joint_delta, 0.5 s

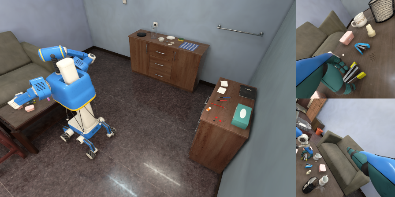R joints 33 72 1 140 71 -80 40, 466 -197 448, 27 11 -96, 88 37 29, 30, tips 55 104 74, 27 144 97, 5 154 102. L joints 48 44 -65 66 75 -32 -8, 664 199 21, 0 0 -100, -82 57 0, 46, tips 15 -16 124, 21 -78 125, 5 -77 125. Torso joints 404. Base. Camera -1355 688 1427, 37 -63 -68, -86 -51 1

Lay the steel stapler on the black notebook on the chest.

R502499497498499500500499t500500500i500499500m500500500 L496491501486504505488501t500501501i500500500m500500500 B500500500
